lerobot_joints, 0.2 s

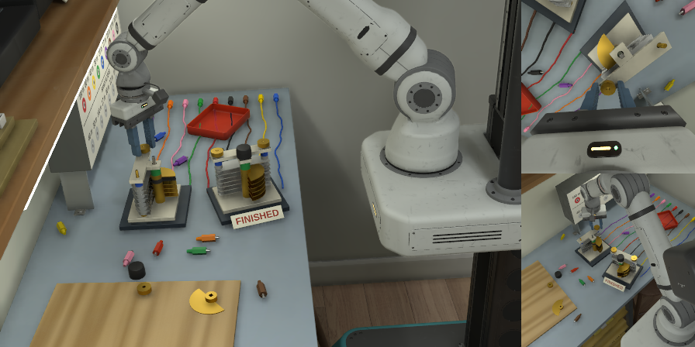R joints 13 42 89 0 49 26, 644 -134 136, 0 0 -100, 62 78 0, 34. Torso joints 490. Base. Camera 374 1312 924, 1 -85 -52, -100 3 -6
{"j1.pos": 12.9, "j2.pos": 41.8, "j3.pos": 89.2, "j4.pos": 0.0, "j5.pos": 49.0, "j6.pos": 25.6, "grip.pos": 31, "t1.pos": 490.2, "forward.pos": 0.0, "left.pos": 0.0, "turn_left.pos": 0.0}

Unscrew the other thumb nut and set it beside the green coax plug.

{"j1.pos": 12.9, "j2.pos": 41.8, "j3.pos": 89.2, "j4.pos": -0.1, "j5.pos": 49.0, "j6.pos": 53.1, "grip.pos": 31, "t1.pos": 490.2, "forward.pos": 0.0, "left.pos": 0.0, "turn_left.pos": 0.0}
